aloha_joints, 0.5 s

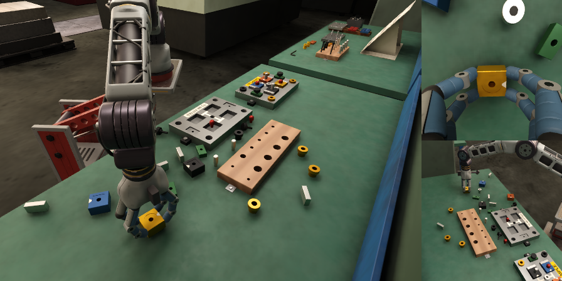R joints 79 64 50 0 67 -121, 421 -745 30, 0 1 -100, 75 67 1, 37, tips 18 -26 145, 18 27 145, -18 27 145, -18 -26 146. Torso joints 414. Base. Camera 553 -1070 503, -1 79 -61, 100 3 2
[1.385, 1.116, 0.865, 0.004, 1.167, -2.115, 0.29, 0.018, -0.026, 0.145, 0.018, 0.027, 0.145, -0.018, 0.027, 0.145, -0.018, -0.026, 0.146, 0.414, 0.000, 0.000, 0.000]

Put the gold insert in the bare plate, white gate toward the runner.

[1.346, 0.935, 1.107, 0.002, 1.112, -1.880, 0.18, 0.018, 0.003, 0.133, 0.018, -0.014, 0.125, -0.018, -0.014, 0.125, -0.018, 0.014, 0.126, 0.415, 0.000, 0.000, 0.000]
